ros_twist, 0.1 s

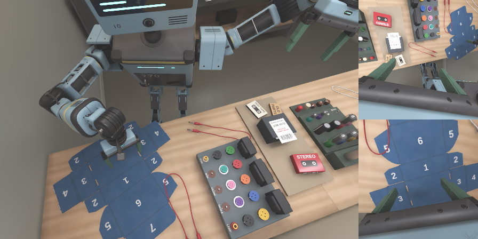R 548 -91 150, 22 -3 -98, 62 -77 16, 110. L 308 495 464, 19 -23 -95, -3 -97 23, 110. Base. Camera 744 155 795, -50 -6 -86, -6 100 -3

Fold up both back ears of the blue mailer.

right_twist: {linear: {x: 0.000, y: 0.000, z: 0.000}, angular: {x: 0.00, y: 0.00, z: 0.00}}
right_gripper: {position: 0.110}
left_twist: {linear: {x: -0.057, y: 0.028, z: -0.029}, angular: {x: -0.30, y: -0.35, z: -0.17}}
left_gripper: {position: 0.110}
cmd_vel: {linear: {x: 0.000, y: 0.000}, angular: {z: 0.00}}
